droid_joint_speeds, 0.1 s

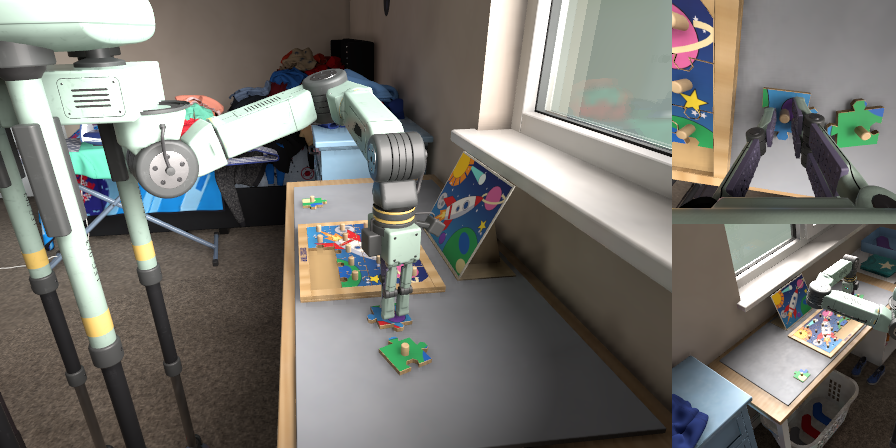R joints -27 105 92 113 77 82 -98, 615 -229 39, 0 0 -100, 22 -98 0, 18. Torso joints 554. Base. Camera 472 -826 452, 9 91 -41, 99 -11 -3

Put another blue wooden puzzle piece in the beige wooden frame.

[0.00, 0.00, 0.01, 0.00, 0.01, -0.01, 0.00, 0.93, 0.000, 0.000, 0.000, 0.00]
